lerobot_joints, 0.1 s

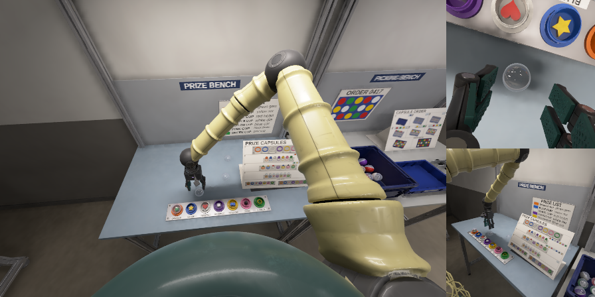R joints 109 9 44 112 96 44 -83, 582 60 92, -1 0 -100, 8 100 0, 65. Torso joints 836. Base. Camera 131 -15 826, 69 -12 -72, -17 -99 0
{"j1.pos": 109.1, "j2.pos": 8.6, "j3.pos": 43.7, "j4.pos": 112.1, "j5.pos": 95.5, "j6.pos": 43.8, "j7.pos": -82.6, "grip.pos": 58, "t1.pos": 836.2, "forward.pos": 0.0, "left.pos": 0.0, "turn_left.pos": 0.0}

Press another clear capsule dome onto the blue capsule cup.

{"j1.pos": 109.0, "j2.pos": 8.7, "j3.pos": 43.5, "j4.pos": 111.8, "j5.pos": 95.2, "j6.pos": 43.6, "j7.pos": -82.8, "grip.pos": 58, "t1.pos": 836.3, "forward.pos": 0.1, "left.pos": 0.1, "turn_left.pos": 0.0}
